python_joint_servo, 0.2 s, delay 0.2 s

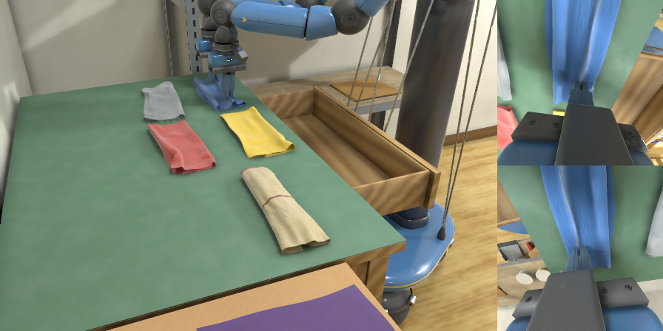R joints 1 15 90 0 -104 -89, 526 -222 827, 0 1 -100, 100 -4 0, 3. L joints -33 31 65 0 -96 -60, 532 -73 826, 0 0 -100, -100 4 0, 3. Torso joints 686. Base. Camera 919 1103 1312, -31 -81 -50, -93 36 -2
right.servo_j([0.016, 0.255, 1.563, 0.005, -1.815, -1.546])
right.gripper.move(0.003)
left.servo_j([-0.570, 0.534, 1.132, -0.003, -1.669, -1.039])
left.gripper.move(0.003)
torso.move(0.686)
base.move(0.000, 0.000, 0.000)

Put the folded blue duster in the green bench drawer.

right.servo_j([0.016, 0.260, 1.600, 0.006, -1.858, -1.545])
right.gripper.move(0.000)
left.servo_j([-0.571, 0.536, 1.172, -0.004, -1.712, -1.039])
left.gripper.move(0.000)
